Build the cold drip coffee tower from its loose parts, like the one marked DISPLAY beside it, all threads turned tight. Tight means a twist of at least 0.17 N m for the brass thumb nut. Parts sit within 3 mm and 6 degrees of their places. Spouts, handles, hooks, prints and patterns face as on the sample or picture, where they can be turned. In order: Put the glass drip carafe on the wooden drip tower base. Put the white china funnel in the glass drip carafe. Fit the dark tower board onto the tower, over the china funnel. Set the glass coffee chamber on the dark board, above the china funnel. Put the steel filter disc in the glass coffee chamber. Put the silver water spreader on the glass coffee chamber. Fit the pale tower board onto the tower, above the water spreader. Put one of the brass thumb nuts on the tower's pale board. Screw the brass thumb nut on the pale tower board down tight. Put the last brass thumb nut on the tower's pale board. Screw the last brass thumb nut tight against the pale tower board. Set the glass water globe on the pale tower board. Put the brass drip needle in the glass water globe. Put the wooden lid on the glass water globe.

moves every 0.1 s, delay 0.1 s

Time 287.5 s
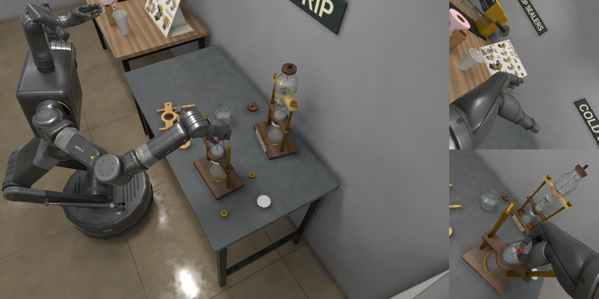C553 R493725430502600503570497571003t515533624i516558626m506544565r490541558l478541552e411705383 L338694612599488492491493401096t515512623i521394624m504394625r487393622l472396602e289774569

hold
R500499500t500495500
R500499500t500495500i499505500
R500498500i499505501
R500498500t500495501
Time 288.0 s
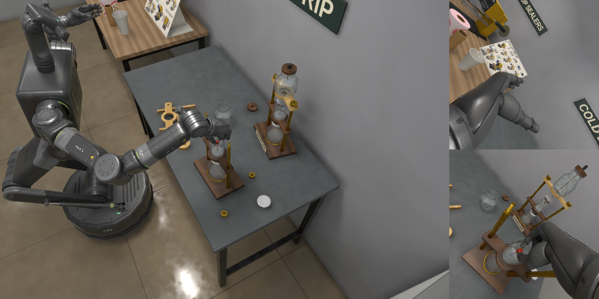C553 R493724430502600503570497572004t515532624i516559625m506544565r490541558l478541552e411705383 L338694612599488492491493401096t515512623i521394624m504394625r487393622l472396602e289774569

R500498500t500498501i499502501m500499510r500499508l500498507e499496499
R500498500t501504500i501496499m500499508r500499507l501498506
Rt501507499i501494498m500500503r500500502l501500502
Rm500500497r500500497l501501497
Rt499497501i499504501m500500502r500500502l500500502
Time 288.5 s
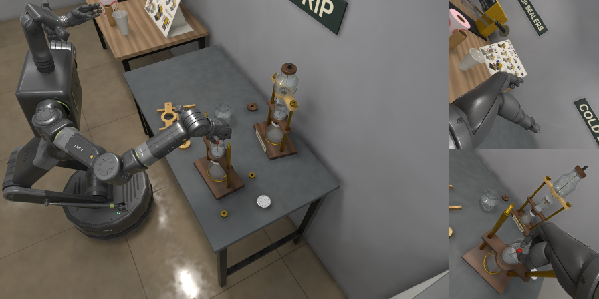C553 R493724430502600503570497571001t515535624i516557624m506543572r490540564l479539558e411704383 L338694612599488492491493401096t515512623i521394624m504394625r487393622l472396602e289774569

Rt499495501i499506502r500499503l500500502
Rt499495501i499506502m500501503l500500502
R500496500m500501502r500500502l500500501
R499489500
R498481499500501500500t500495500i499505500
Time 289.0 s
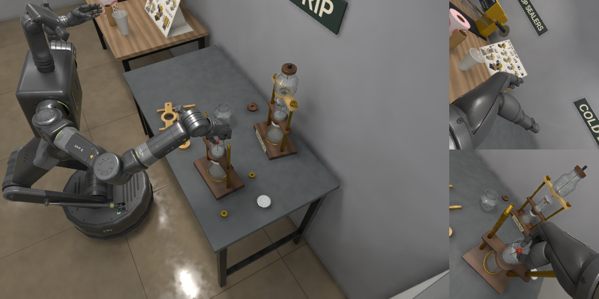C553 R493724430502600503570497571006t515532624i516562626m506544573r490540565l478540558e411704383 L338694612599488492491493401096t515512623i521394624m504394625r487393622l472396602e289774569

R496475497500502501500t500490500i499510500
R490474491502505502500t501485500i500515500
R480478483504509504500t500483500i500517500
R473486474505513505500t500482500i500518500
R473494471506516505500t500483500i500517500
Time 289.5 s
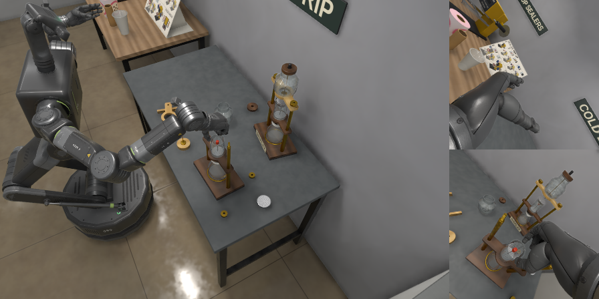C553 R489713427499600505575497566028t515518624i515577626m506544575r490540566l478539559e409700381 L338694613599488492491493401096t515512623i521394624m504394625r487393622l472396602e289774569

R478503469507517505500
R485510468507517505500i500505499
R493517466508516506500
R500523463509516505500
R509529461508516504500e484506487
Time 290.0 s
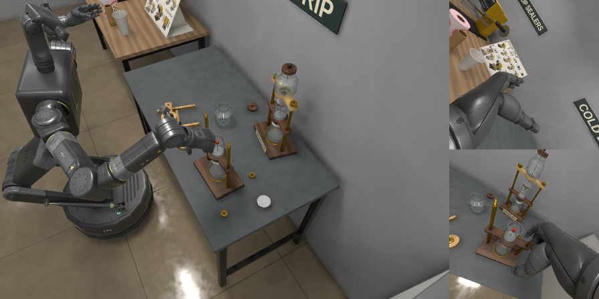C553 R479715411494598518591498542053t515501624i515593625m506544575r490540566l478539559e396703367 L338694612599488492491493401096t515512623i521394624m504394625r487393622l472396602e289774569

R517533461507515503500e489505492
R523536464506513503500
R526538467506511502500
R526536472504510501500
R523531479503508501500
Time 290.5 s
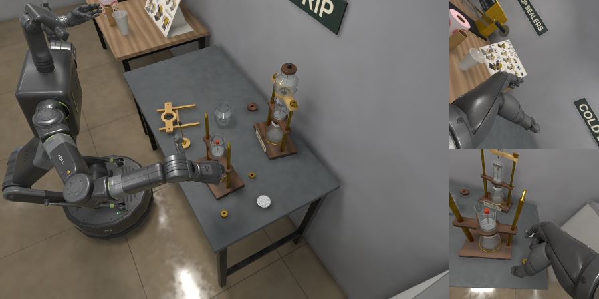C553 R488732393494595532598500519053t515500624i515593625m506544575r490540566l478539559e393707365 L338694612599488492491493401096t515512623i521394624m504394625r487393622l472396602e289774569

R517524485502506500500
R512517490501504500500
R507509494
hold
hold
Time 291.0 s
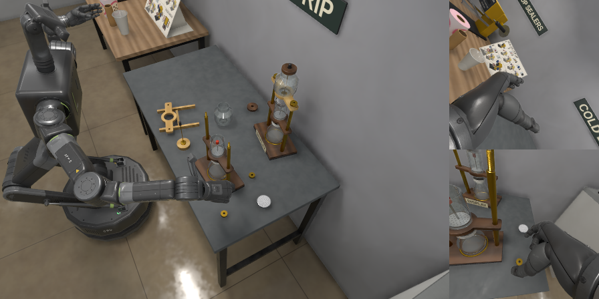C553 R496744385496593536600500510053t515500624i515593625m506544575r490540566l478539559e397711368 L338694612599488492491493401096t515512623i521394624m504394625r487393622l472396602e289774569

hold
hold
hold
R500499502
hold
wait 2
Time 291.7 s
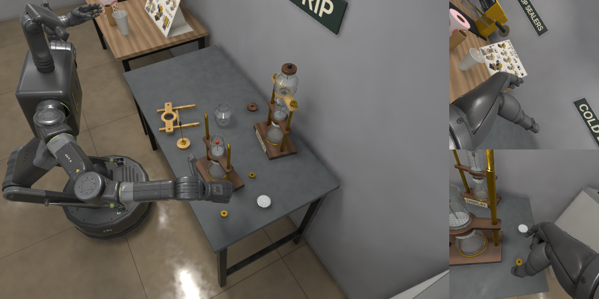C553 R496744386497593536600500510053t515500624i515593625m506544575r490540566l478539559e398711369 L338694612599488492491493401096t515512623i521394624m504394625r487393622l472396602e289774569

B504498500
B514491501
B528483501
B539477502
B542476502
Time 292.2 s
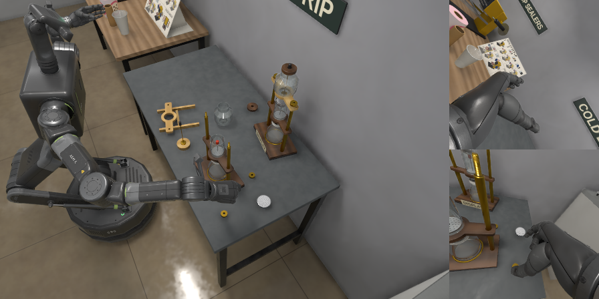C553 R504742384497593536600499510053t515500624i515593625m506544575r490540566l478539559e404711367 L345694610599488492492493401096t515512623i521394624m504394625r487393622l472396602e296774566

B538478501
B527484501
B512492500
hold
R495495501
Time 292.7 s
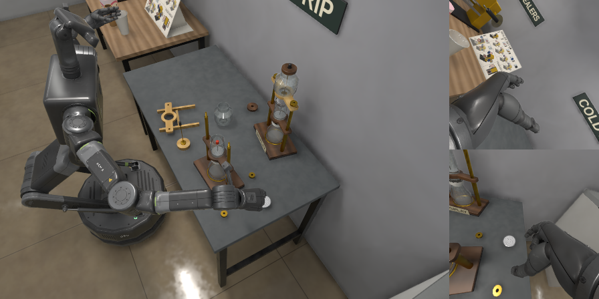C553 R523744379496593536599500510053t515500624i515593625m506544575r490540566l478539559e423711361 L363694604599489493492493401096t515512623i521394624m504394625r487393622l472396602e314774560

hold
hold
hold
hold
hold
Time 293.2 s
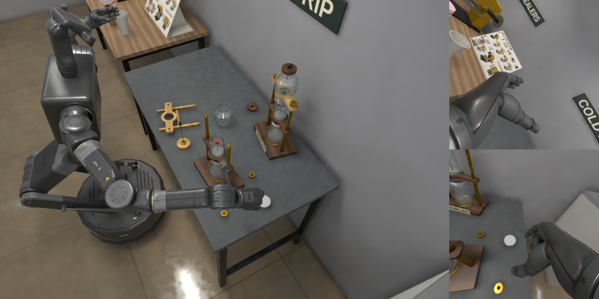C553 R521744379496593536599500510053t515500624i515593625m506544575r490540566l478539559e423711361 L362694604599488493492493401096t515512623i521394624m504394625r487393622l472396602e313774561

hold
R502503502502503500500
R505509504504507500500
R508517506506512500500
R511520507507515500500
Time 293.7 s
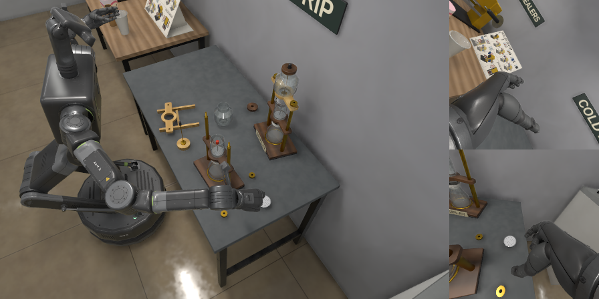C553 R523746380499592539600500504053t515500624i515593625m506544575r490540566l478539559e423712361 L362694605599488493492493401096t515512623i521394624m504394625r487393622l472396602e313774561

R512523508508517500500
R512523509509517499500
R512524509509517498500
R512524508508517497500
R512523509508517497500
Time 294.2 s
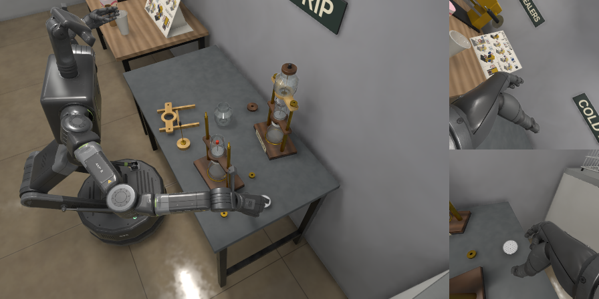C553 R529758384513585551597500475053t515500624i515593625m506544575r490540566l478539559e421717361 L362694605599488493492493401096t515512623i521394624m504394625r487393622l472396602e313774561

R511523509508517497500
R511523509508517497500
R511523509508517496500
R509517508506513496500
R506512505504509497500e503503503
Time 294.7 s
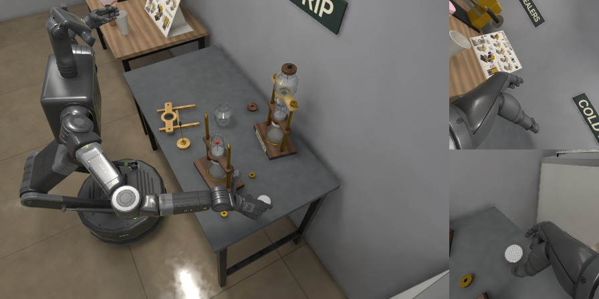C553 R536770388533576555586500448053t515500624i515593625m506544575r490540566l478539559e421722362 L362694605599488493492493401096t515512623i521394624m504394625r487393622l472396602e313774561

R503505503
hold
R500499500500501500500
hold
hold
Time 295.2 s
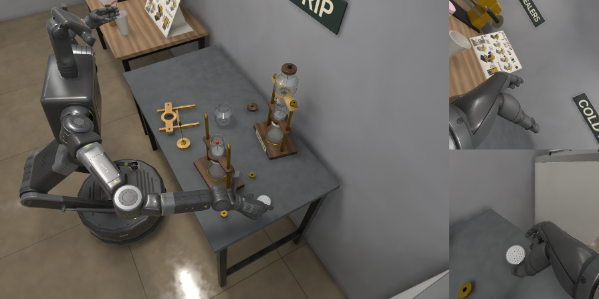C553 R537772389538574555582500443053t515500624i515593625m506544575r490540566l478539559e422723363 L362694605599488493492493401096t515512623i521394624m504394625r487393622l472396602e313774561

hold
R501503502
R503508505
R505513508
R506516508
R506517509
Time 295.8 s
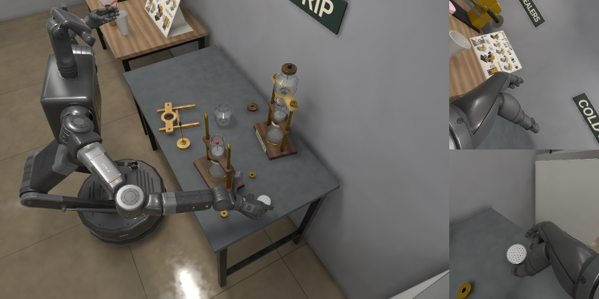C553 R538775391538574555582500443053t515500624i515593625m506544575r490540566l478539559e423725365 L362694605599488493492493401096t515512623i521394624m504394625r487393622l472396602e313774561

R505516508t500503500i500496500
R504512507t500505500i500494500
R503509505t500505500i500494500
Rt500505500i500494500
R501501501t500505500i500494500
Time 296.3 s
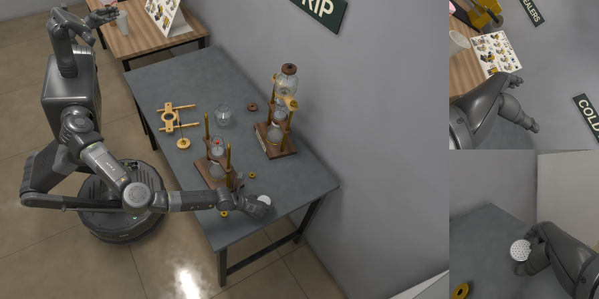C553 R541782394538574555582500443046t515504624i515588625m506544575r490540566l478539559e426728370 L362694605599488493492493401096t515512623i521394624m504394625r487393622l472396602e313774561

Rt500504500i500494500
Rt500504500i500494500
Rt500504500i500495500
Rt500504500i500495500
Rt500502500i500497500
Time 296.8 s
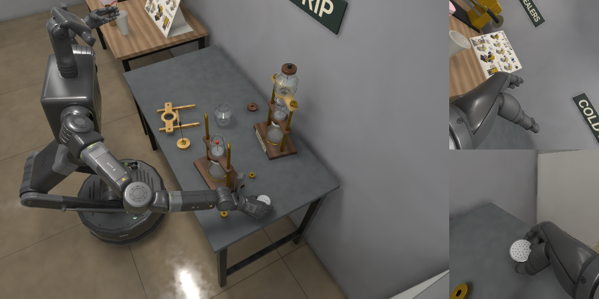C553 R541783394538574555582500443037t515510624i515580625m506544575r490540566l478539559e427729370 L362694605599488493492493401096t515512623i521394624m504394625r487393622l472396602e313774561

Rt501506500i501493500m500500498r500500498l501500499
Rt500511499i501489499m500500497r500500497l501500497
Rm500500497
Rt500513499i501488499m500500497r500500497
Rt501513499m500500497r500500497l501500498
Ri501488498m500500497l501501498
R500495501m500500497r500500497l500500498
R500489501m500500497l500500498
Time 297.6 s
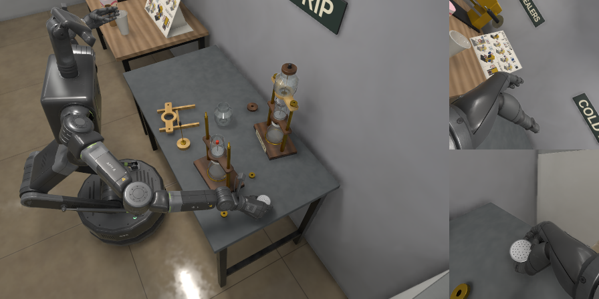C553 R541783394538574555582500443035t515511624i515578625m506544569r490540561l479540555e427729370 L362694605599488493492493401096t515512623i521394624m504394625r487393622l472396602e313774561

R498480500m500500497r500501497l500500498
R495472499
R488465497m500500497r500501498l500501498
R479459496500501500500
R471455494500502500500m500501498r500501498
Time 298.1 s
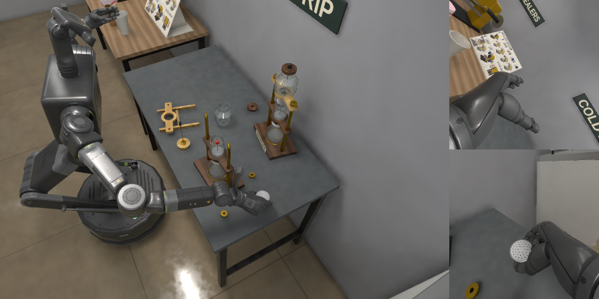C553 R538771394538574555582500443035t515511624i515578625m506544564r490541558l479540552e424725366 L362694605599488493492493401096t515512623i521394624m504394625r487393622l472396602e313774561

R466454493500502500500e470474471
R464455493501502501500
R463455493501502501500r499502499l500501500
R462456495
R461457498500501500500
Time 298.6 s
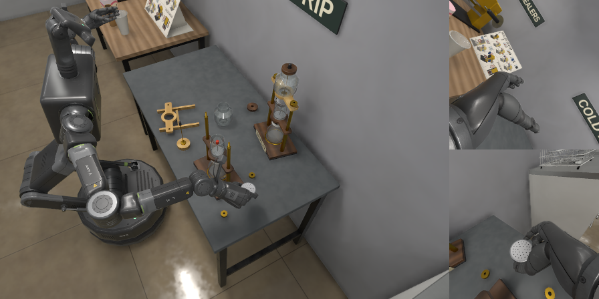C553 R521748390541574553580500439036t515511624i515578625m506545563r490542556l478541551e409713352 L362694604599488493492493401096t515512623i521394624m504394625r487393622l472396602e313774560

R460459503500502500500
R460460508500502500500
R460461513500502501500
R460464518500502501500
R462466525500502501500
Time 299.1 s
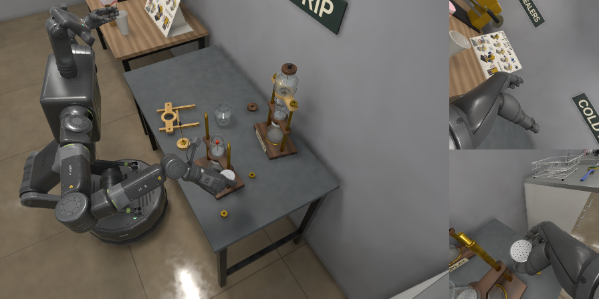C553 R501728392543574551577500436036t515511624i515578625m506545563r490543556l478542551e394703345 L362694604599488493492493401096t515512623i521394624m504394625r487393622l472396602e313774560

R465469531500502501500
R471473536500502501500
R477478540500502500500
R485484542
R493489542501502501500
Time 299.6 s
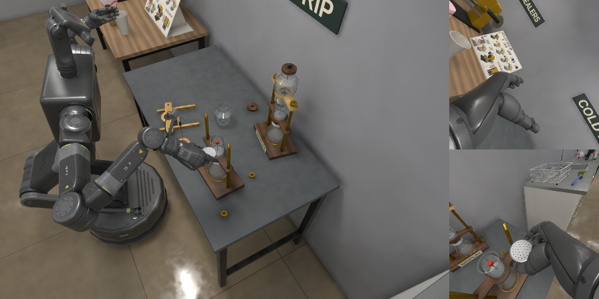C553 R485715408545574549574499433036t515511624i515578625m506545563r490543556l478542551e393702344 L362694605599488493492493401096t515512623i521394624m504394625r487393622l472396602e313774561

R502495539501502501500e543509519
R510500535
R515505528499501500500
R517507521
R517508516500501500500
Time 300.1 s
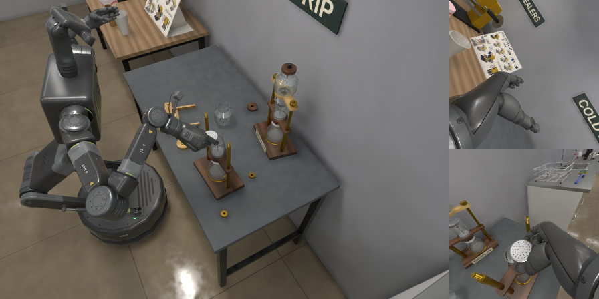C553 R488714425546575548572499431036t515511624i515578625m506545563r490543556l478542551e412707353 L362694605599488493492493401096t515512623i521394624m504394625r487393622l472396602e313774561

R515507510
R510505506
hold
R501500501
hold
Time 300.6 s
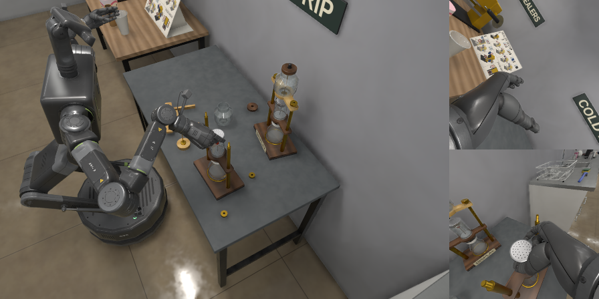C553 R493717429547575548572500430036t515511624i515578625m506545563r490543556l478542551e419709358 L362694605599488493492493401096t515512623i521394624m504394625r487393622l472396602e313774561

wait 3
R501502500
R501505499
R501508499500500501500
R500508500
R500508500
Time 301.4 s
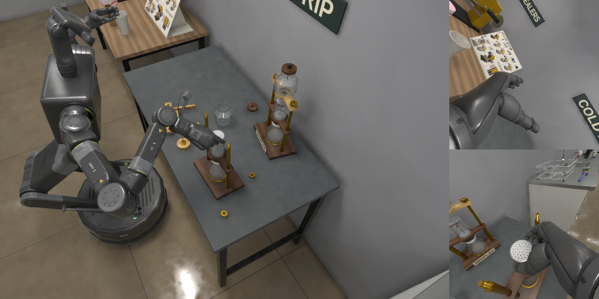C553 R493719429546575548572500430036t515511624i515578625m506545563r490543556l478542551e419710358 L362694605599488493492493401096t515512623i521394624m504394625r487393622l472396602e313774561

R500507500
R501504500
hold
hold
Rt501506500i501494500
Rt499500500i500499500
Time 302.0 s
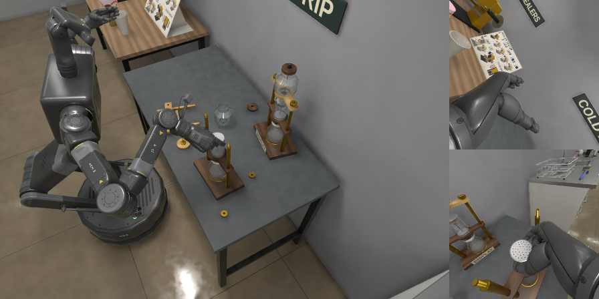C553 R493722429546575548572500430036t516510624i515579625m506545563r490543556l478542551e418711357 L362694605599488493492493401096t515512623i521394624m504394625r487393622l472396602e313774561

Rt500499500i500501500
Rt500498500i500502500
Rt500498500i500502500
Rt500497500i500503500
Rt500495500i500508500m500499504r500498504l501498502
Rt500497500i500507500m500500506r500499504l500499503
Rt500499500m500500506r500498507l501498506
Rm500500506
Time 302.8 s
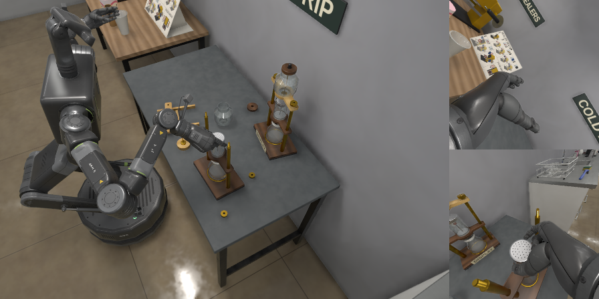C553 R493722429546575548572500430046t515505625i515587625m506544566r490541559l478540553e418711357 L362694605599488493492493401096t515512623i521394624m504394625r487393622l472396602e313774561

Rm500499505r500500503l500500503
Rm500499504r500500502l500500502
Rr500500502l500500502
hold
Rr500500502
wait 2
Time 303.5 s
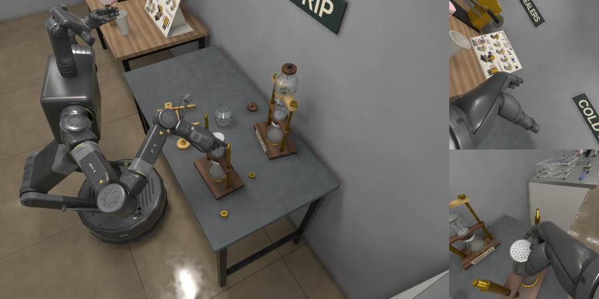C553 R493722429546575548572500430046t515505624i515588625m506543574r490541566l478539559e418711357 L362694605599488493492493401096t515512623i521394624m504394625r487393622l472396602e313774561

hold
hold
R500500500
hold
hold
R501500500
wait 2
R500493501
R499484502t500497500i500503500
R498474502t500492500i500509500
R496470503499497501500t500488500i500513500e505489502
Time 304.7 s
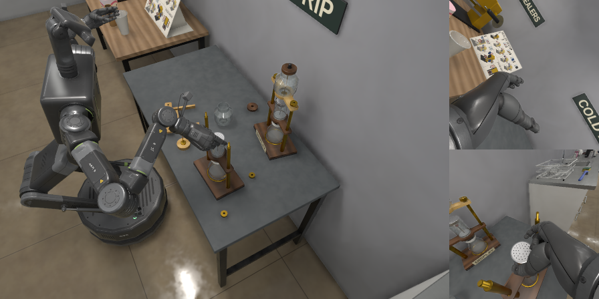C553 R493718429546575548572500430048t515504625i515590625m506543574r490541566l478539559e419710358 L362694605599488493492493401096t515512623i521394624m504394625r487393622l472396602e313774561

R492467503498491502500
R488468505496485503500
R486470510495482504500
R487472516493481504500
R488476524493481504500
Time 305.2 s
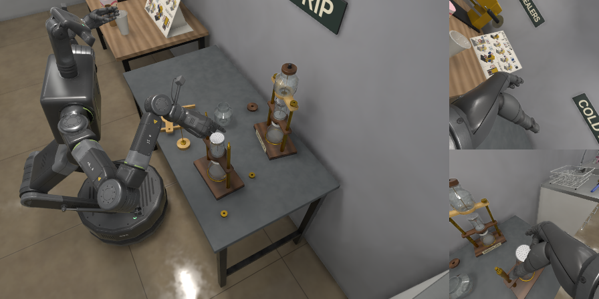C553 R487703432532580551584500447065t515492624i515601625m506543574r490541566l478539559e420705359 L362694605599488493492493401096t515512623i521394624m504394625r487393622l472396602e313774561

R488480531492481504500
R487487538491482504500
R486494543490482503500
R484503547490483503500e525489531
R481511550489484502500e523490531
